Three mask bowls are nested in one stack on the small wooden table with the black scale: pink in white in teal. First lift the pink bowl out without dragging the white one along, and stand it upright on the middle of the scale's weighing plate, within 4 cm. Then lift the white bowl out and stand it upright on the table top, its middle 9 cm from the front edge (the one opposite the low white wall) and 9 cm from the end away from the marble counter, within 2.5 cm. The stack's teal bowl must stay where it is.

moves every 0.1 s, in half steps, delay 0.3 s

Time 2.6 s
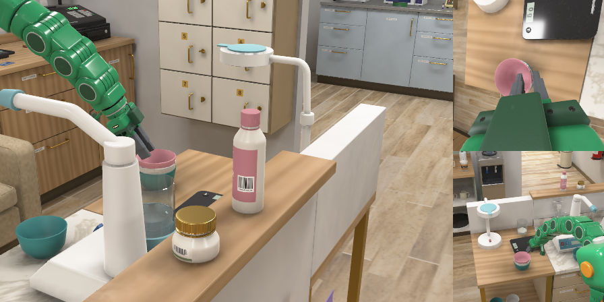C521 R452637593552585506479519404022e363539601

R500508503500500500500
hold
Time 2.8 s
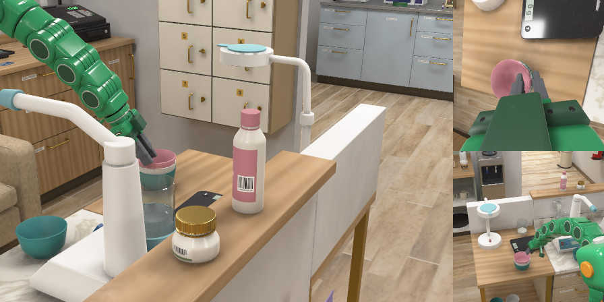C521 R453642594552585506479519404022e365542600

hold
R500498500500500500478
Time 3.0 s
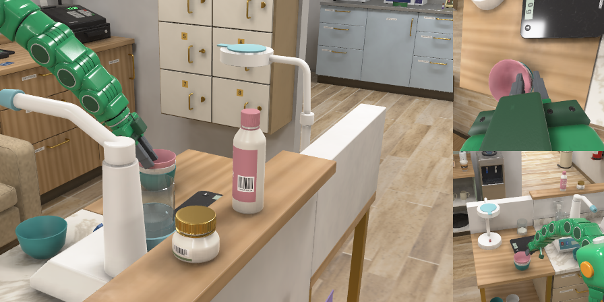C521 R453643594553585506480519404022e365543600

hold
hold
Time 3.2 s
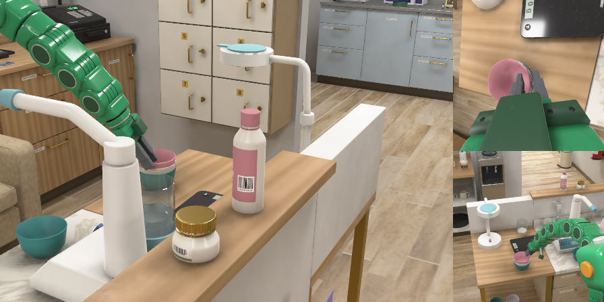C521 R453644594553585506479519404022e366543600

hold
hold
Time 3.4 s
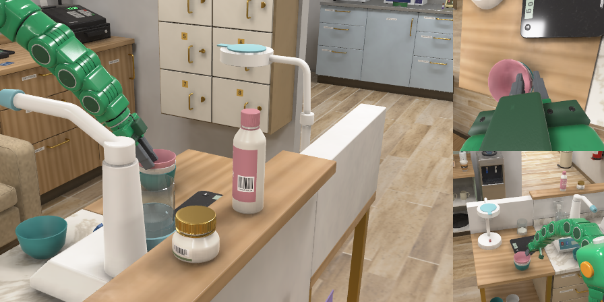C521 R453644594553585506479519404008e366543600

R499496501
R499492501
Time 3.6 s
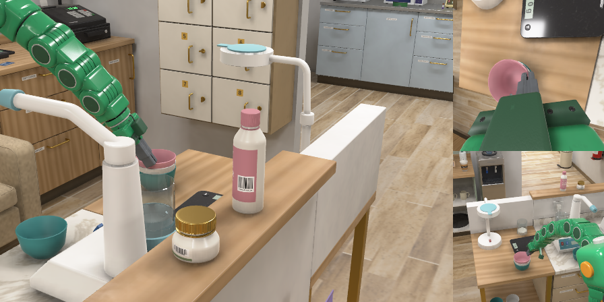C521 R453644594553585506479519404002e366543600

hold
hold
hold
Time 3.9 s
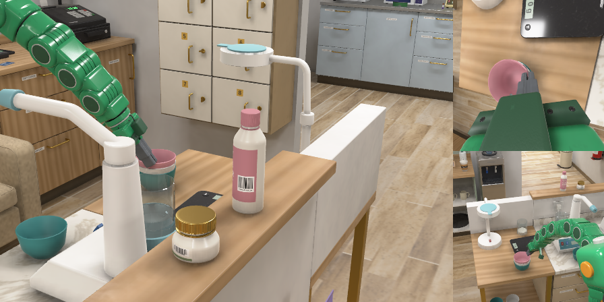C521 R453644594553585506479519404002e366543600

hold
hold
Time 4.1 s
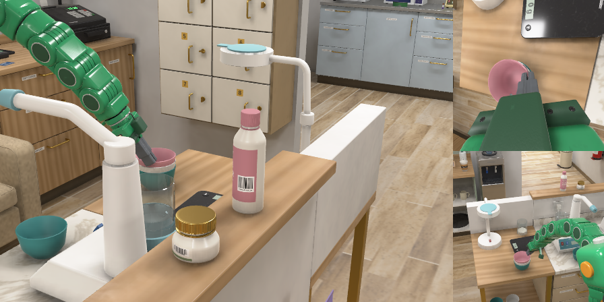C521 R453643594552585505479519404002e366542601

R499498499
hold
R500498500
hold
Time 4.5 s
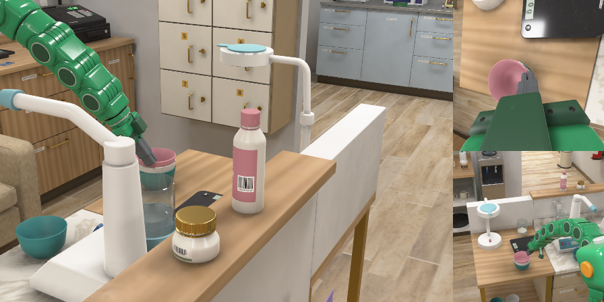C521 R453643594552585505479519404002e365542601

hold
hold
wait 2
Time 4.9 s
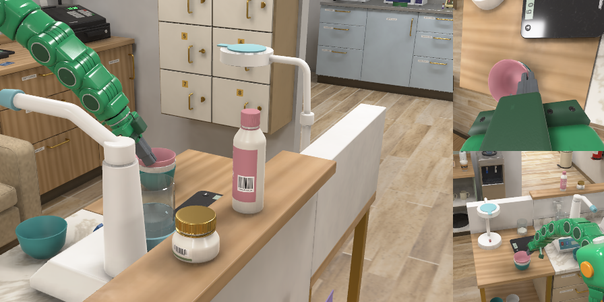C521 R453643594552585505479519404002e365542601

hold
hold
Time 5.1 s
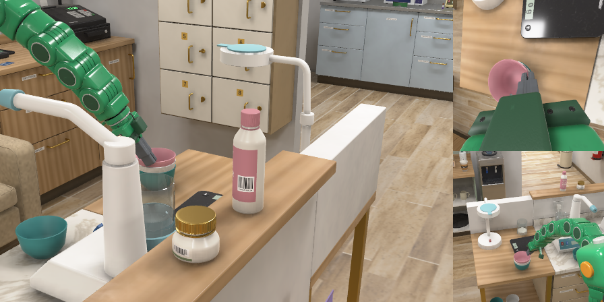C521 R453643594553585506479519404002e365542600

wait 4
R500478500
R500454497
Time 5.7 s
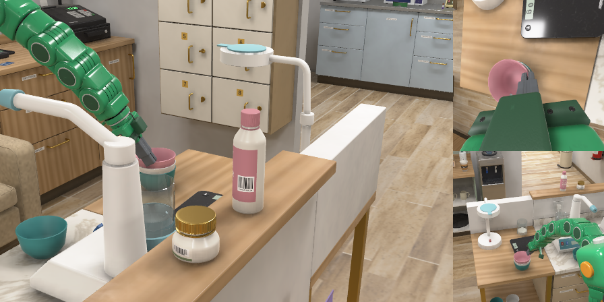C521 R453643594553585506479519404002e365542600

R509434486500502500500
R523428466500504500500
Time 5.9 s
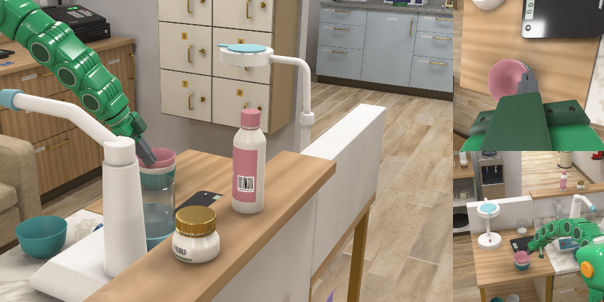C521 R453642594552585506479519404002e365542600

R540446441500512500500
R554470417499520499500
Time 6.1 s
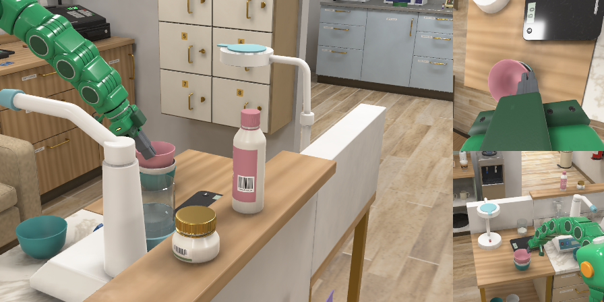C521 R453636594552585506479519404002e364540601

R562486406500526497500
R564494402500530497500
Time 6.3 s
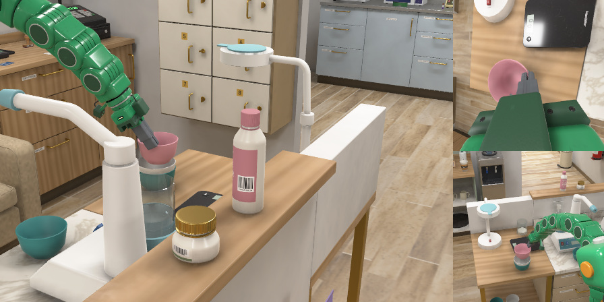C521 R458628587552585504475519405002e365536601

R564508402499532499500
R562512403497532497500
